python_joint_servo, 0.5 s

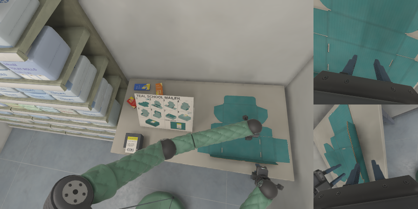R joints 15 3 -14 87 22 -72 56, 821 -59 77, 39 38 -84, -56 -63 -54, 34. L joints 38 8 -32 59 24 -90 72, 909 128 58, 1 0 -100, 77 -64 0, 50. Torso joints 938. Base. Camera 453 46 1325, 8 45 -89, 83 -53 -19
right.servo_j([0.269, 0.044, -0.250, 1.520, 0.392, -1.263, 0.976])
right.gripper.move(0.034)
left.servo_j([0.668, 0.142, -0.551, 1.035, 0.424, -1.565, 1.261])
left.gripper.move(0.050)
torso.move(0.938)
base.move(0.000, 0.000, 0.000)

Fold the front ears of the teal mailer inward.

right.servo_j([0.452, 0.034, -0.327, 1.266, 0.065, -1.218, 1.141])
right.gripper.move(0.035)
left.servo_j([0.407, 0.200, -0.434, 1.547, 0.193, -1.778, 1.906])
base.move(0.000, 0.000, -0.001)
